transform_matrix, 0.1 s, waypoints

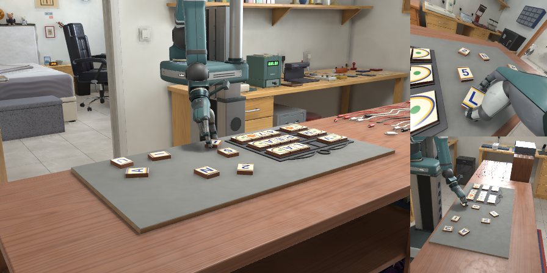R 290 473 31, -20 25 -95, 79 62 0, 33, tips 15 12 124, 15 77 125, 7 44 66. Base. Camera 1032 1435 384, -57 -77 -27, -80 60 -1
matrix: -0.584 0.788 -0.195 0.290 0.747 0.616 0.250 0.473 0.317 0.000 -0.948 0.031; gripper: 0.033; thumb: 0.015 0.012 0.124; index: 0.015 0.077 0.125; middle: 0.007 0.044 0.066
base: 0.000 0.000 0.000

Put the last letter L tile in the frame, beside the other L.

matrix: -0.583 0.789 -0.192 0.290 0.749 0.614 0.250 0.473 0.315 0.002 -0.949 0.046; gripper: 0.018; thumb: 0.016 0.034 0.121; index: 0.017 0.058 0.121; middle: 0.007 0.044 0.064
